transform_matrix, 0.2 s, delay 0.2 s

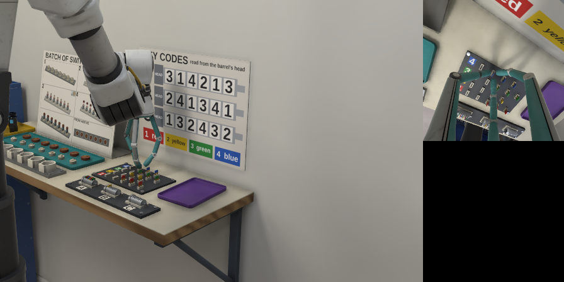R 554 97 31, 0 0 -100, -8 -100 0, 16, tips 0 -14 199, 12 7 199, -13 8 200. Camera -488 -880 524, 79 55 -28, 58 -81 3
matrix: 0.997 -0.076 -0.002 0.554 -0.076 -0.997 -0.005 0.097 -0.002 0.005 -1.000 0.031; gripper: 0.016; thumb: 0.000 -0.014 0.199; index: 0.012 0.007 0.199; middle: -0.013 0.008 0.200

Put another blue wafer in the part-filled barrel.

matrix: 0.997 -0.075 0.003 0.553 -0.075 -0.997 -0.002 0.097 0.003 0.002 -1.000 0.028; gripper: 0.013; thumb: 0.000 -0.012 0.199; index: 0.010 0.006 0.199; middle: -0.011 0.006 0.200
